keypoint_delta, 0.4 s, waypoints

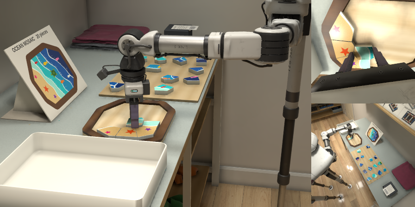R -70 583 1346, 0 100 1, -10 -1 100, 56. Base. Camera 626, -1 37 93, 100 2 0

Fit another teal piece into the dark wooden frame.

R499500499503499483501501513 B500500500
